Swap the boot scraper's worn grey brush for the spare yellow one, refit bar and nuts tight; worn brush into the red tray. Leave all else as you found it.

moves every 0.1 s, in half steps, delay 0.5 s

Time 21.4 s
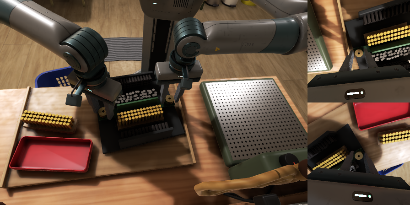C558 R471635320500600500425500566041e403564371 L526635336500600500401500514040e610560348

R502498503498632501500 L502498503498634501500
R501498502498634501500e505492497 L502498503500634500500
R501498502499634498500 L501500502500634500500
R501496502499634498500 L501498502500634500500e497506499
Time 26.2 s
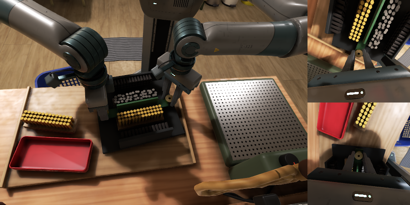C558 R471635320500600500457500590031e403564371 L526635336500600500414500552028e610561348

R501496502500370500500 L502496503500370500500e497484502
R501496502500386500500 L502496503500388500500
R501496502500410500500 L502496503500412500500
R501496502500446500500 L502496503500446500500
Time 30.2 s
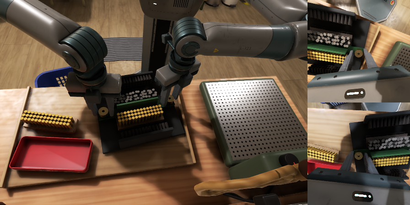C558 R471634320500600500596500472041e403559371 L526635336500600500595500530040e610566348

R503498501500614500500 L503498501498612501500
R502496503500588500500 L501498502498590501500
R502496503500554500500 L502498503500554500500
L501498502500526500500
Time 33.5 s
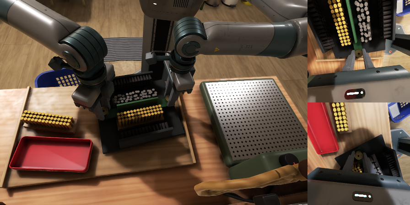C558 R471634320500600500504500600031e403562371 L526634336500600500448500586028e610562348

hold
hold
hold
hold
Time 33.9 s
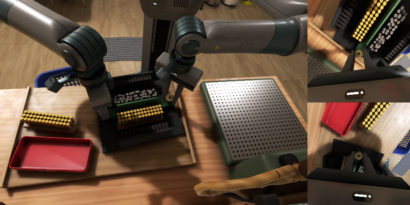C558 R471634320500600500445500584031e403563371 L526634336500600500408500540028e611560349

hold
hold
R503498501
hold
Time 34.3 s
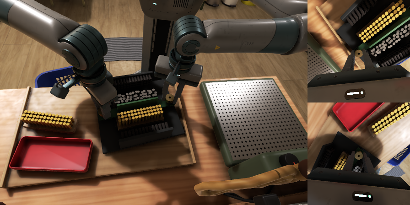C558 R471634320500600500432500574031e403564371 L526634336500600499403500524028e610560349

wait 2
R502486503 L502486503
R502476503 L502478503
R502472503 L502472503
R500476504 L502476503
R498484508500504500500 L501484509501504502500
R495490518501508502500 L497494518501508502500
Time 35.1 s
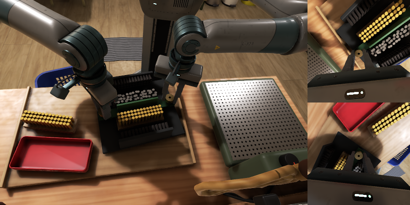C558 R471633320500600500432500574031e403563371 L526633336500600500403500525028e610559349

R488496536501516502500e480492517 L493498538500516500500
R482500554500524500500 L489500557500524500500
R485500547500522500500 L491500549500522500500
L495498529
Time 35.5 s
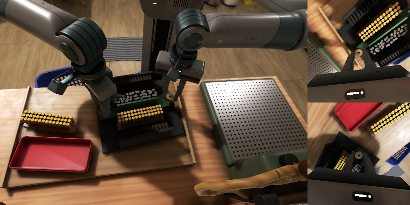C558 R471629321500600500433500574032e403562372 L526629337500600500403500525029e610557349

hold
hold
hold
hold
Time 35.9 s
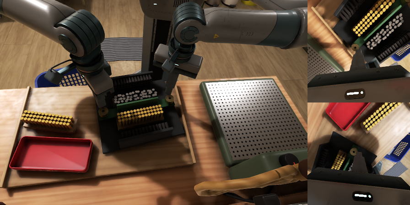C558 R468629328500600500442500581000e398561376 L524629344500600500407500536000e609557349

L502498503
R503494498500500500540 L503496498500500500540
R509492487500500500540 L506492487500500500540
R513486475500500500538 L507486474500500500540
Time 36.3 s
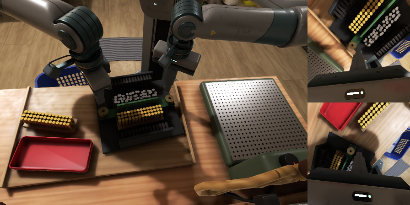C558 R468630328500600500444500583000e398560376 L524630345500600500408500538000e609558349

R516482466 L510482463500500500514
R515482464 L511482462
R512484474 L509486470
R508490483 L505490482
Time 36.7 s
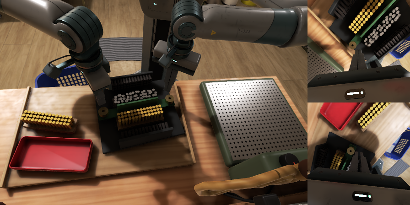C558 R468629328500600500444500583037e398560375 L524629344500600500408500538031e609557349

R505492492 L504492491
hold
R503496501
hold
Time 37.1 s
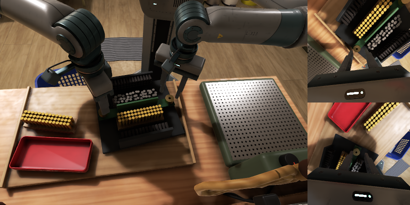C558 R470626321500600501444499583045e402559372 L526626338500600501408500538045e610557349

hold
R503510501499500498497 L501510502498500501497
R503522501499500498497 L501522502
R501534502 L501534502
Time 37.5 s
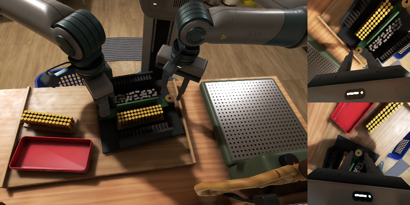C558 R471626320500600500444500583045e403559371 L526626336500600500408500538045e610557349

R501538502 L501540502
R501534502 L503536501
R501524502 L502524503
R501512502 L501514502
R502506503
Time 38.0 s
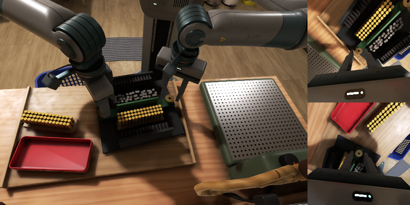C558 R471629320500600500443500582042e403561371 L526629336500600500408500538042e611559349

L501502502
hold
R501498502500500500460 L502498503500500500460
R501498502500500500460 L502498503500500500460
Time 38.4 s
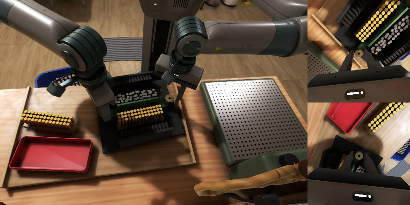C558 R471634320500600500443500583042e403564371 L526634336500600500408500538042e611562348

R501498502500500500460 L502498503500500500464
R503498501500500500490
R503498501498494501490 L501498502500494500500
R503496501498466501490 L501496502500466500500
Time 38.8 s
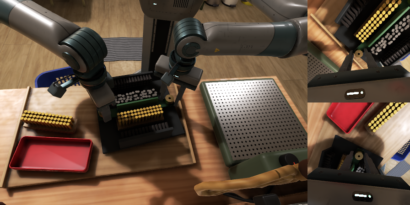C558 R471635320500600500444500583030e403564371 L526635336500600500408500538029e610562348

R503494501500436500500e505498497 L501494502500436500500e496488500
R503494501500408500500 L501494502500414500500
R503492501500406500500 L501492502500412500500
R504492502498432501500 L502494503500438500500
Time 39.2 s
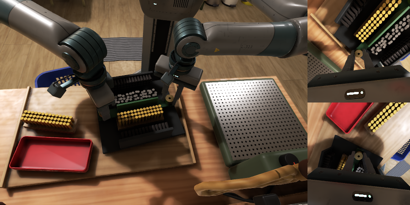C558 R471635320500600500443500582030e403564371 L526635336500600500407500537029e610562348

L502496503498468501500
R504492502500490500490
R504492502500498500490
R504492502500500500490 L503498501500500500500
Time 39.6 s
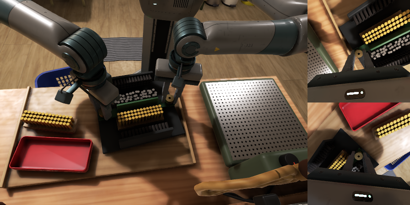C558 R471635320500600500413500549030e403564371 L526634336500600500400500493028e610560348

hold
hold
hold
hold
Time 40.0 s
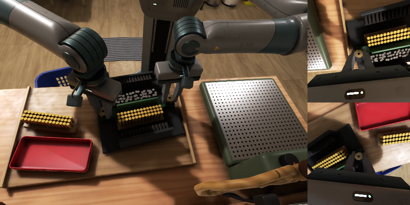C558 R471635320500600500407500536029e403564371 L526634336500600499402500479028e610560349

R501490502 L502488503
R502480503 L502478503
R502476503 L502474503
R502478503 L502478503
R498486508500504500500 L499486510500504500500
